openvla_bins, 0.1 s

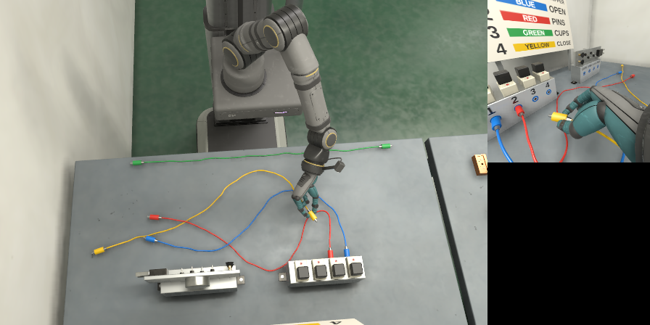R 187 140 1245, 34 85 39, -88 44 -17, 2, tips 13 29 104, 15 50 105, 6 38 53. Base. Camera 1282, 0 -37 -93

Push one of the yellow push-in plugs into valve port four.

120 140 124 128 134 144 2 128 128 128 128 128 128 128 128 128 128 128 128
